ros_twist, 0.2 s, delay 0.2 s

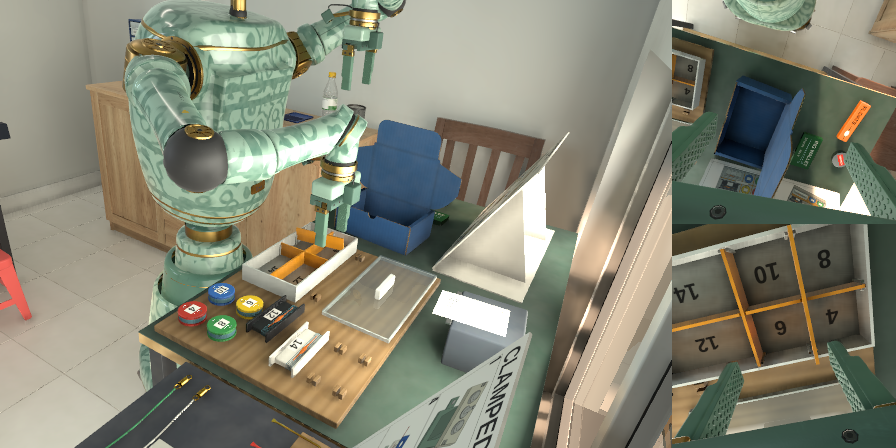R 430 -148 89, -1 0 -100, 7 100 0, 74. L 330 138 337, 0 0 -100, 0 100 0, 110. Camera 765 -920 519, -35 83 -44, 90 43 10

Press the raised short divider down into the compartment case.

right_twist: {linear: {x: -0.001, y: -0.004, z: -0.081}, angular: {x: 0.00, y: 0.00, z: 0.00}}
right_gripper: {position: 0.074}
left_twist: {linear: {x: 0.000, y: 0.000, z: 0.000}, angular: {x: 0.00, y: 0.00, z: 0.00}}
left_gripper: {position: 0.110}
